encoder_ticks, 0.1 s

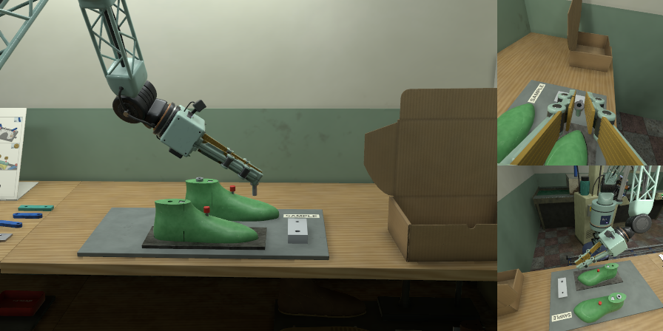R joints 13 51 100 93 -51 145, 847 -452 190, 10 -82 -57, -99 -11 -1, 19. Torso joints 220. Base. Camera -767 -541 662, 96 6 -27, 6 -100 -1
2191,2631,3180,3104,1466,3692,19,220,0,0,2048

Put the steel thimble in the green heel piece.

2152,2620,3210,3112,1461,3709,0,220,0,0,2048
